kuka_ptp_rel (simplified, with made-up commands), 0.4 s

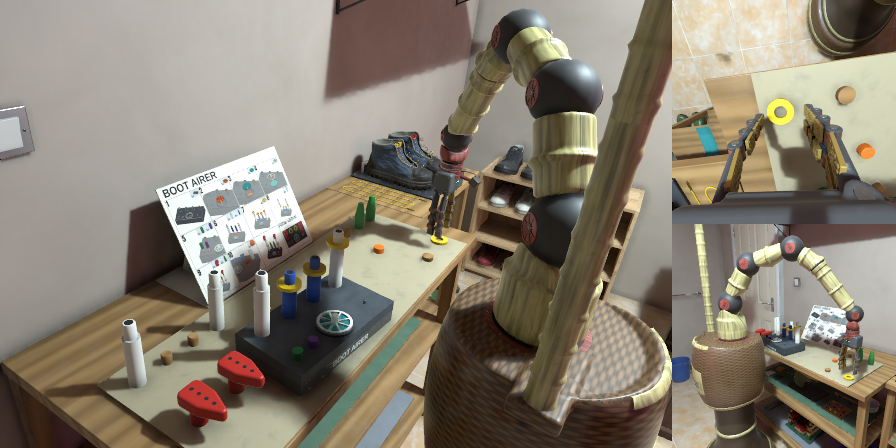R joints 50 31 33 77 1 40 -49, 437 -482 65, -1 2 -100, 3 100 2, 64. Torso joints 252. Camera -84 816 741, 51 -73 -45, -80 -60 6

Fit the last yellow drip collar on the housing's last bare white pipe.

PTP_REL {A1 0.51, A2 1.40, A3 -0.04, A4 -1.12, A5 -0.02, A6 -0.25, A7 -0.49}
